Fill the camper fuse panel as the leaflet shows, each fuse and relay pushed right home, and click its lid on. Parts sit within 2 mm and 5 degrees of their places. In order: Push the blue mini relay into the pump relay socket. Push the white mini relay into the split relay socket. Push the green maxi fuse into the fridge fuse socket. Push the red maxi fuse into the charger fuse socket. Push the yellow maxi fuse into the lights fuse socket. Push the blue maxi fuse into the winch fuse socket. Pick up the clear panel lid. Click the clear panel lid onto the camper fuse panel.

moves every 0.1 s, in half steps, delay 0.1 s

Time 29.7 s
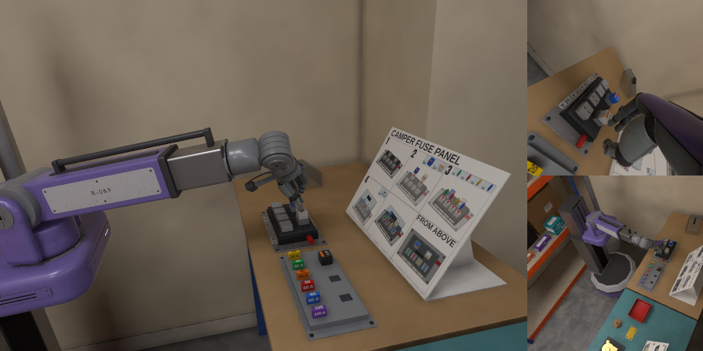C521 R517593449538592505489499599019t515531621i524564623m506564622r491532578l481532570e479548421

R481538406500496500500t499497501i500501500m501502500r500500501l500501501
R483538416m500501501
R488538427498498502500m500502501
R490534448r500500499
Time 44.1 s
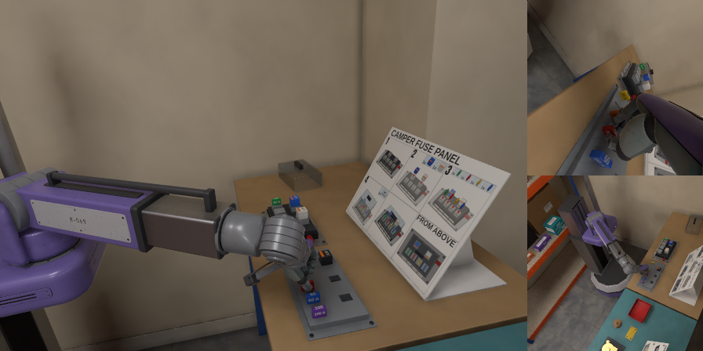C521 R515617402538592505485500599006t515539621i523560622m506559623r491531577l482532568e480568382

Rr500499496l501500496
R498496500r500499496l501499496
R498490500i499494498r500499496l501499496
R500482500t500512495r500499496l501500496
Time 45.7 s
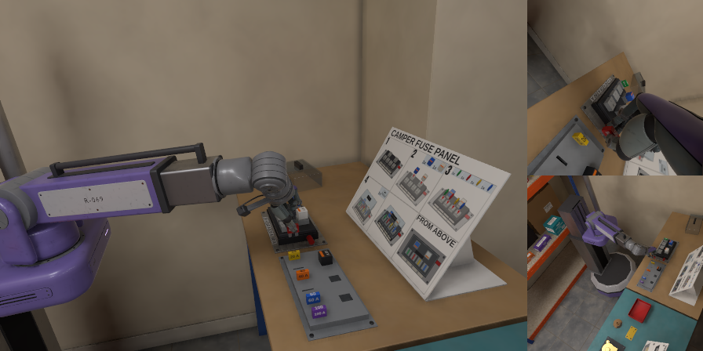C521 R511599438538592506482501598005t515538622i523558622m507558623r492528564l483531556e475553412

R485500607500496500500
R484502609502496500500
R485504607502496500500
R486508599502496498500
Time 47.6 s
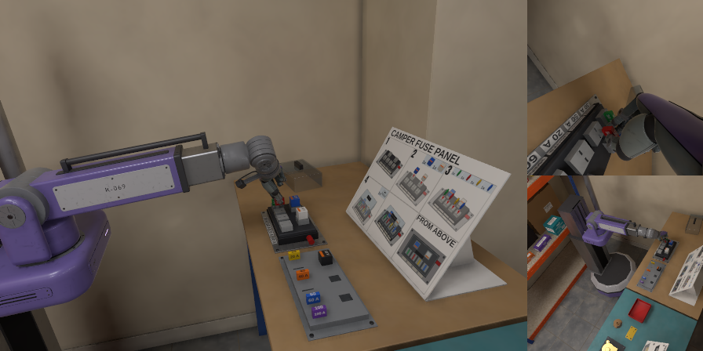C521 R505603483537592508477501597005t515538622i523558622m507558623r492528564l483531556e471556448

R496502499500506500500t499510496m499492496r500501498
R494506499500510498500
R494506499500508498500
R498506498500504500500
R500506498
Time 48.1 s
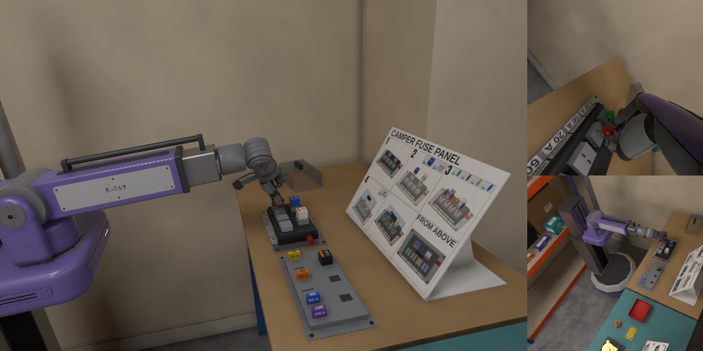C521 R504604483538592507481501598005t514538622i523558622m506557622r492529564l483531556e469557449

R498506498
R498506500
R498508500
R500506498
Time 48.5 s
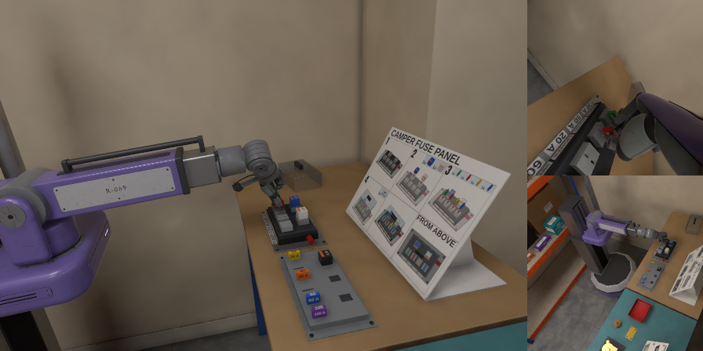C521 R504605483538592506482501598005t514538622i523558622m506557622r492529564l483531556e469558449

hold
R500502498
hold
hold
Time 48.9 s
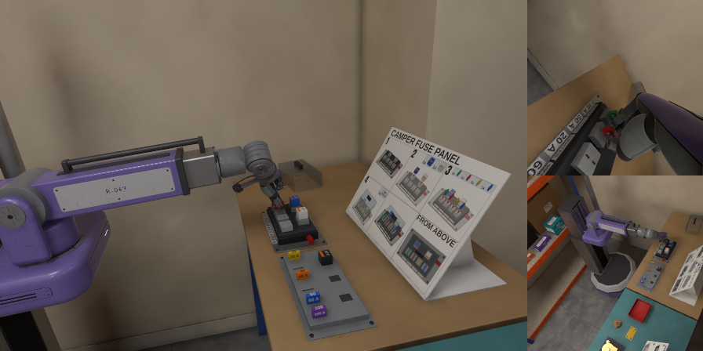C521 R504606483538592507482501598005t514538622i523558622m506557622r492529564l483531556e469559449

R500504498t502519492i499492498m499490495r499500500l500500502
R500508498t504529486i498487495m499485492
R500512498t504529485
R500514498t504529485i498486495m498484492r500500498
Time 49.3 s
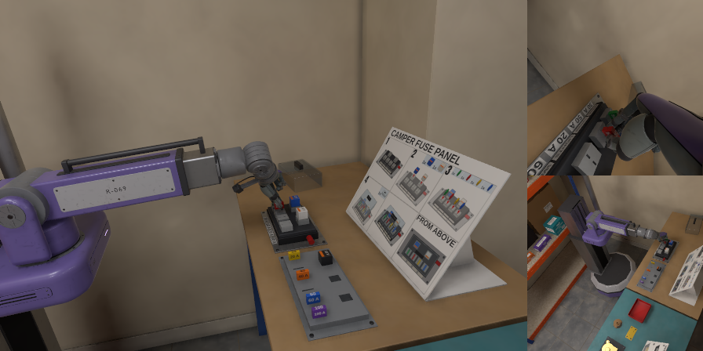C521 R504606483538592507482501598003t514539622i523557622m508556622r492529565l483531557e469559449

R500518498
R500520498l501500500
R500522498
R500518498m495483491
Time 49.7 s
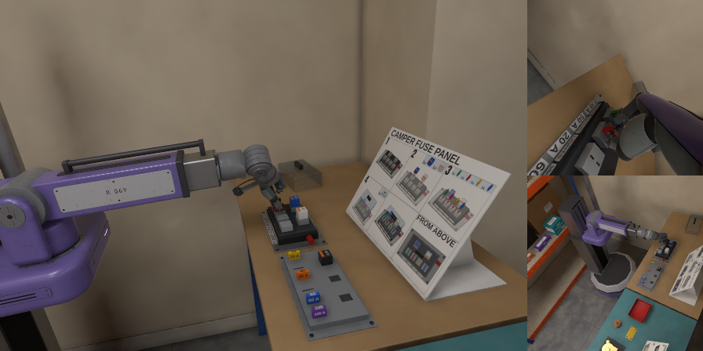C521 R504608483538592507482500598003t514539622i523557622m509556622r492529564l483531556e469561449

R500518498t506532483i498488496m496485493
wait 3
R502512498t503517493i499494498m497492496r500500499
R502506498t501500500i500501500m501500500r500500501
R502500498t500499500m501500500r499500500
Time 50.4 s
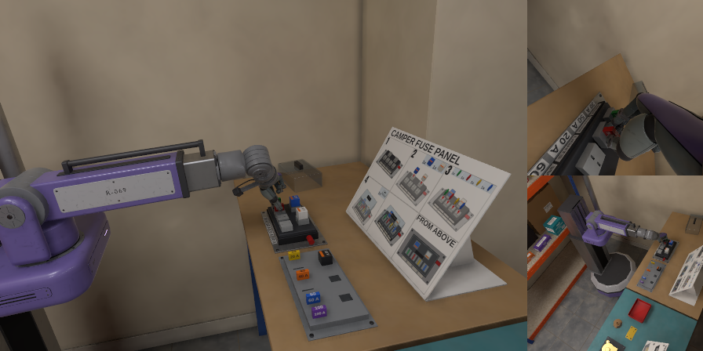C521 R504608483538592507482500598004t514539622i523557622m509557622r492529564l483531556e469561449

R500498498m501500500r500500499
R500496498t500500499i500501500m500501499r500500499
Rt500500499
Rt500495499i500504501m500504499r500500501l500500501
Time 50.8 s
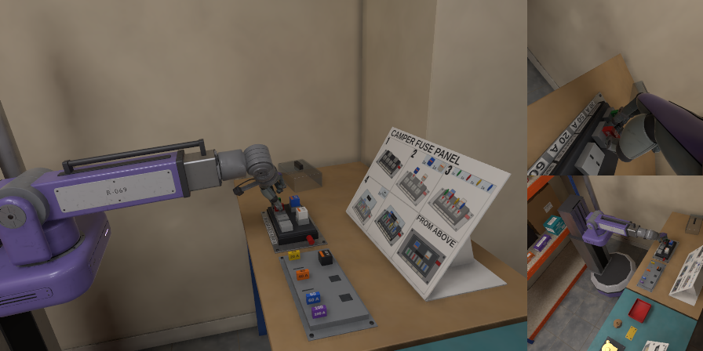C521 R504608483538592506482501598008t514536622i523559622m510559622r492529564l483531556e469561449

Rt500493500i500506501m499505500r499501505l499500505
Rt501495501m498504501r499501506l500499507
R498492498i500502500l500501507
R498480498m498500500r500501503l500501504
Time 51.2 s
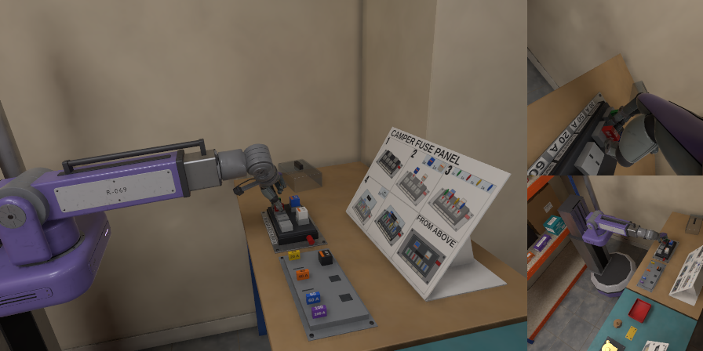C521 R504608483538592506482501598019t514531622i523565623m509564623r492529570l482530562e469560449

R499464496i500499500m498500500r500501503l500501503
R499452492t500501500r500501503l500500505
R502444474r500501503l500500505
R507442446r500501503
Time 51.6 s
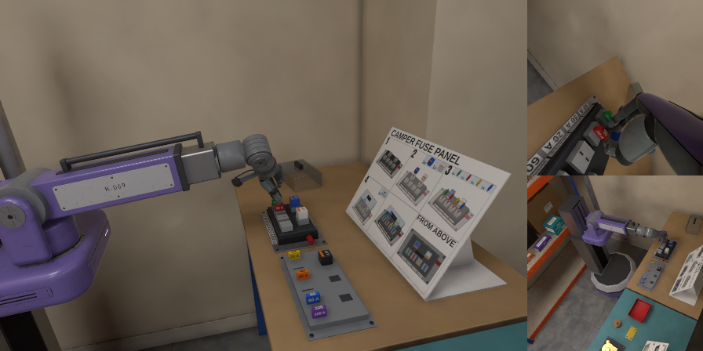C521 R504600482538592506482501598018t515531622i523564623m507564623r492531574l482531566e469555448

R509454418500502500500r500501502l500501502
R510478400r500500502l500501502
R511502394500504502500
R511516394l500501502
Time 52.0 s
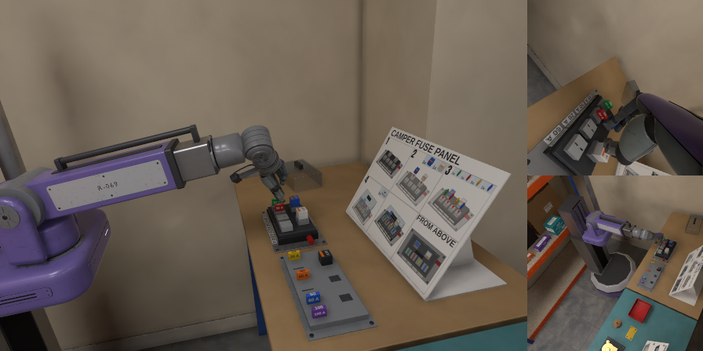C521 R506593465538592506483500598018t515531622i523564623m506564623r492532578l482532569e470548436

R511526396
R511534398500502502500
R511538407
R509540418500502500500
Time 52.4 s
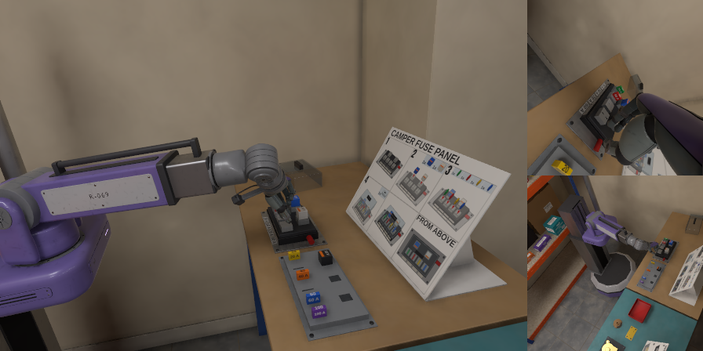C521 R508598444537593506484500599018t515531622i523564623m506564623r492531578l482532571e472552419

R506536438498502500500
R503530456
R502520474
R500510490
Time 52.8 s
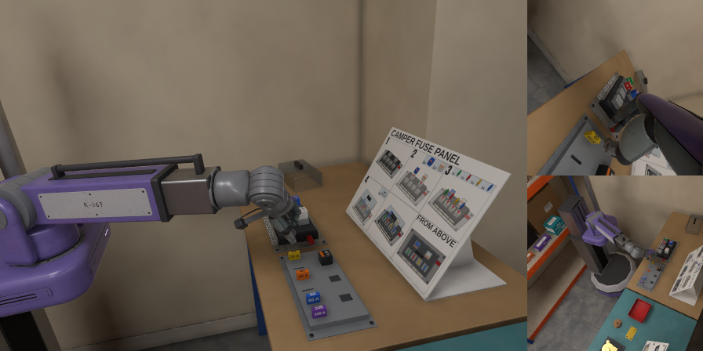C521 R510606432537593506485500599018t515531622i523564623m506564623r492531578l482532571e474558408

hold
hold
hold
hold
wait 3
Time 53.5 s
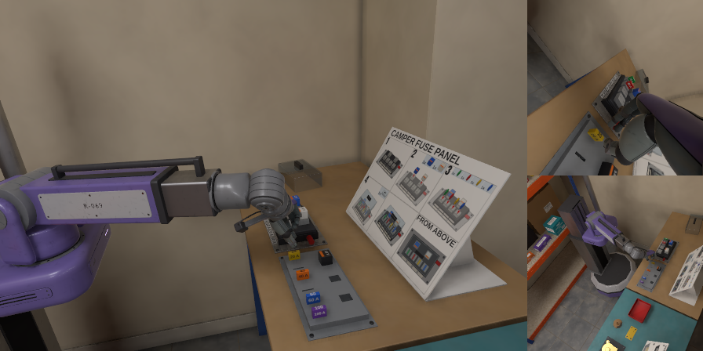C521 R510607432537593505485500599018t515531622i523564623m506564623r492531578l482532571e474559407

R502518500
R504536501502502500500
R504540501
R502534500500500500500t500502500i500499500m500499500
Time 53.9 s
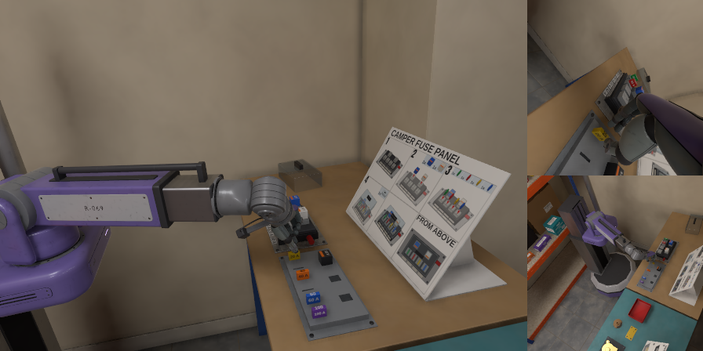C521 R510611432537593506486499599018t515531622i523564623m506564623r492531578l482532571e474563407

R500526500t500505500i500496499m500495500
R498516500t500505500i500496499
R498508500t500505500m500495500
Rt500504500m500495500
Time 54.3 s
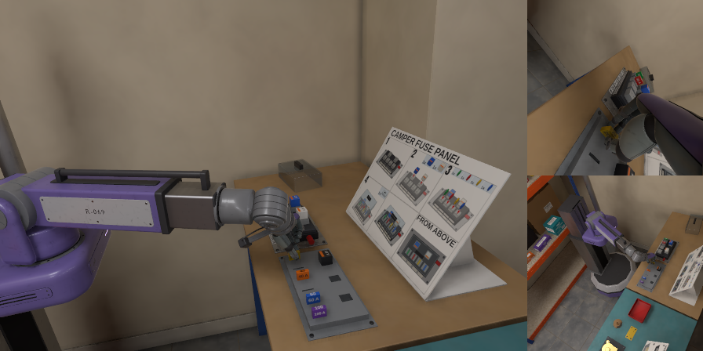C521 R511616432537593506486500599009t515536622i523560622m506560623r492531578l482532571e475567407

Rt500504500m500495500
Rt500499500m500501500
Rm500501499
Ri500502501
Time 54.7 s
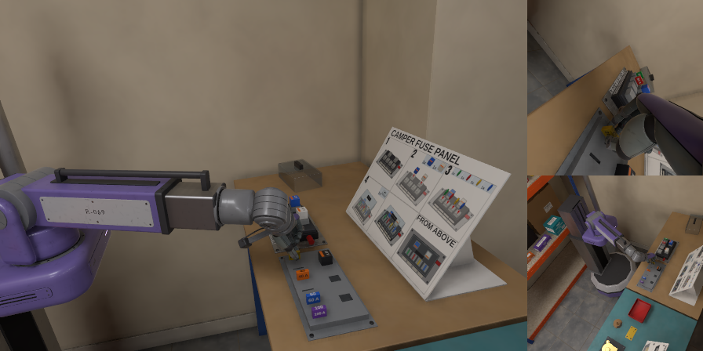C521 R511617432537593505486500599008t515536623i523560622m507558623r492531578l482532571e475568407

Rt501508498m500495499r500500499l501500499
Rt501513496i500499500m499492498r500499496l501499497
Rt502516494i499496499m499491497l502499496
Rm499491496r500499496l502499496
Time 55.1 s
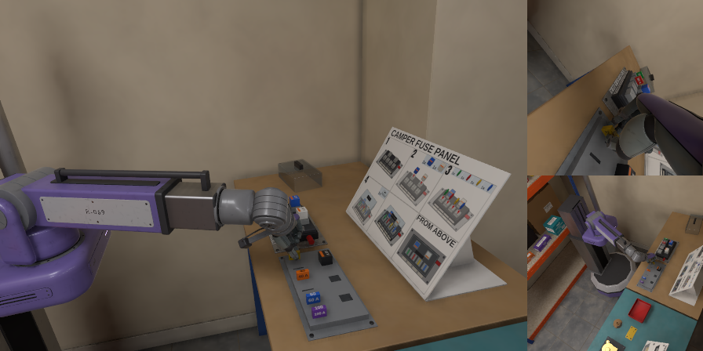C521 R511617432537593505486500599006t515538622i523561622m506558623r492531576l482532569e475568407

Rm499490496r500499496l502500496
R498498500r500499496l501499496
Rr500499496l501499496
R498494500t501514494r500499496l501499496
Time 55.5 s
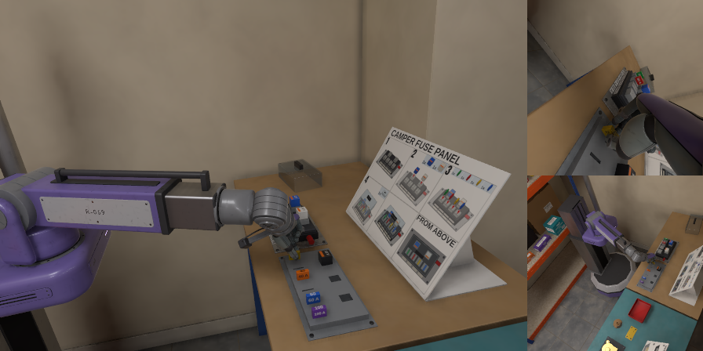C521 R511617432537593505486500599005t515539622i523560622m506557623r492530572l483531563e475568407

R498490500r500499496
R498482500r500499496l500500498
R500476500m500490495r500499496l500501498
R498468514
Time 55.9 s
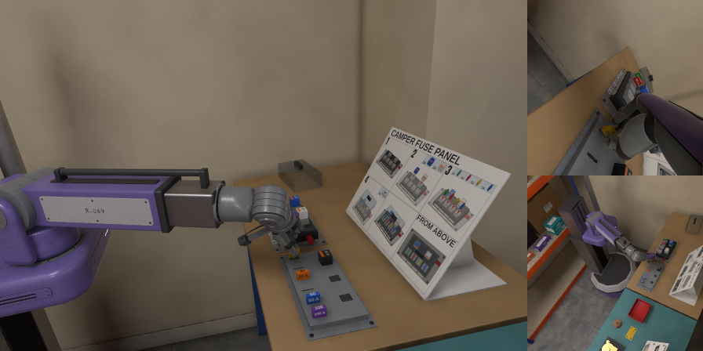C521 R511614432537593505486500599005t515539622i523560622m506557624r492528568l483530559e475566407

R496464536500498500500t501513495i500497499r500500497l500501499
R492462563500496500500
R490460586500492500500
R487460601502490500500t499513495r500501497l501500500
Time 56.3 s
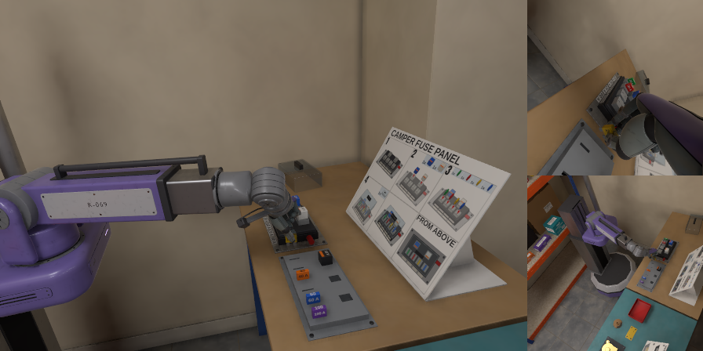C521 R510607441537593506484500599005t516539622i523561622m507557623r492528566l483531557e474561413

R488464608502490500500
R487472603502490498500
R488482595502492498500
R490496575502494500500
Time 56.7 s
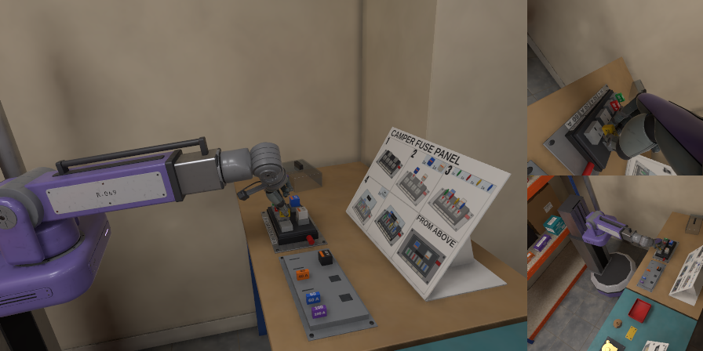C521 R507601463537593509477500597005t516539622i523561622m507557623r493529564l483531557e474555430

R494510552502496500500
R495516528
R498510510
hold
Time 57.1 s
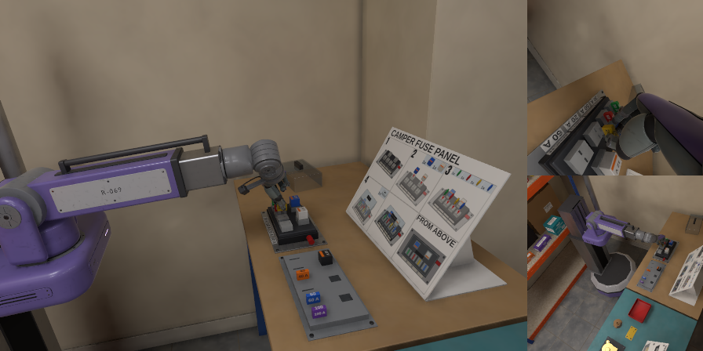C521 R506602473536593510475500597005t516539622i523561622m507557623r493529564l483531557e474556439

hold
hold
hold
R497500495500490498500
R497504493500484498500
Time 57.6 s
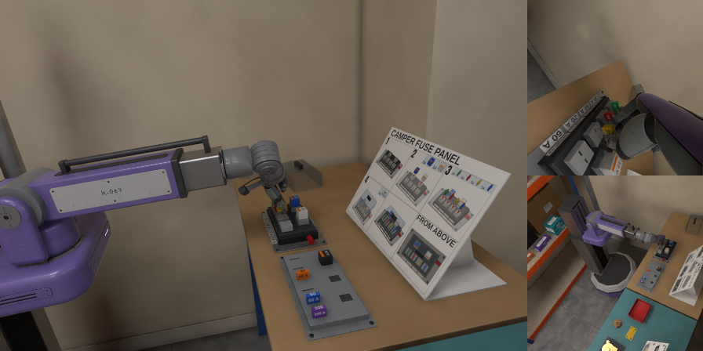C521 R507603473536593510474499597005t516539622i523561622m507557623r493529564l483531557e474556439

R497506495500488500500t498512495m499490495
R498504498500494500500
R498504498
R498506498
